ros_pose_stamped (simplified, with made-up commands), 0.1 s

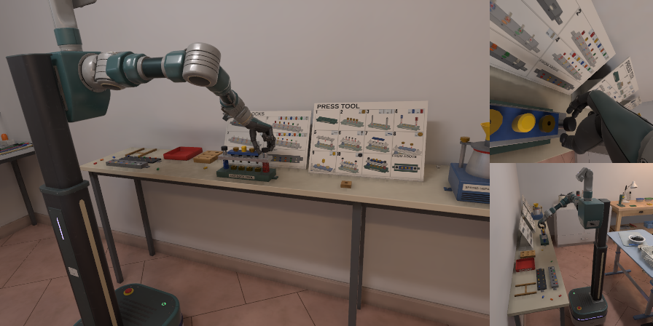R 411 -538 123, -15 -27 -95, 87 -49 0, 39, tips 15 20 125, 24 74 125, 6 73 125, -10 41 65, -22 39 60. Base. Camera -671 -995 457, 85 43 -31, 43 -90 -8
pose: {position: {x: 0.4109, y: -0.5382, z: 0.1232}, orientation: {x: 0.852, y: 0.500, z: -0.134, w: 0.078}}
gripper: {position: 0.0390}
thumb: {thumb_x: 0.0149, thumb_y: 0.0195, thumb_z: 0.1245}
index: {index_x: 0.0238, index_y: 0.0737, index_z: 0.1252}
middle: {middle_x: 0.0065, middle_y: 0.0734, middle_z: 0.1254}
ring: {ring_x: -0.0103, ring_y: 0.0407, ring_z: 0.0654}
little: {little_x: -0.0216, little_y: 0.0388, little_z: 0.0596}
base: {forward: 0.0000, left: 0.0000, turn_left: 0.000}

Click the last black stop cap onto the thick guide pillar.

pose: {position: {x: 0.4100, y: -0.5389, z: 0.1273}, orientation: {x: 0.856, y: 0.508, z: -0.085, w: 0.049}}
thumb: {thumb_x: 0.0151, thumb_y: 0.0201, thumb_z: 0.1245}
index: {index_x: 0.0238, index_y: 0.0737, index_z: 0.1251}
ring: {ring_x: -0.0102, ring_y: 0.0407, ring_z: 0.0661}
little: {little_x: -0.0213, little_y: 0.0389, little_z: 0.0600}
base: {forward: 0.0000, left: -0.0001, turn_left: 0.000}
